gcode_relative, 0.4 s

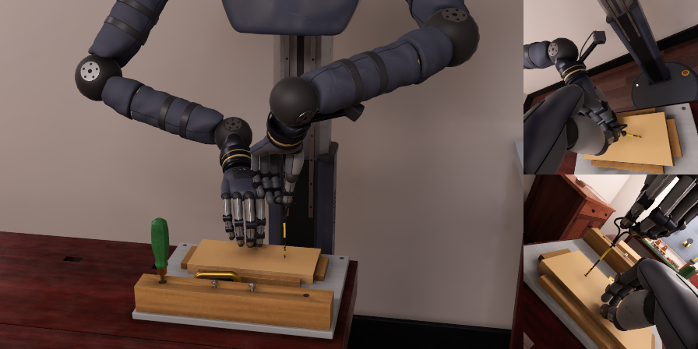R 431 -2 37, 36 14 -92, 87 32 38, 1, tips 15 39 124, 21 55 125, 4 55 125, -12 56 122, -27 58 110. L 468 61 139, 1 1 -100, 91 42 1, 0, tips 15 -43 123, 21 -50 125, 4 -53 124, -13 -48 122, -28 -50 109. Base. Camera 1688 273 652, -91 -19 -36, -20 98 -1

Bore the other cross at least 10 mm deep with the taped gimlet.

T1 G91 G1 X0.0 Y0.0 Z0.0 A0.0 B0.0 C0.0 S14.8
T2 G91 G1 X-4.8 Y-3.3 Z0.1 A0.0 B0.1 C47.5 S0.0
T2 M100 (middle) -0.7 -0.3 1.0
